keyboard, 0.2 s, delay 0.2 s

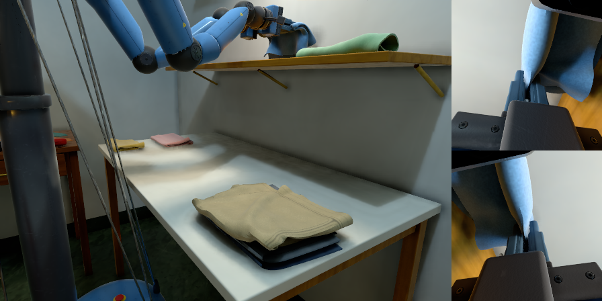R 246 -178 1169, 84 11 53, 10 -99 6, 11. L 175 -180 1281, 84 12 54, -10 99 -6, 10. Base. Camera 350, 0 25 97, 100 0 0

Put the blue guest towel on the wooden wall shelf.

R> a2 f6 s3 x5 L> a3 f6 s3 x5
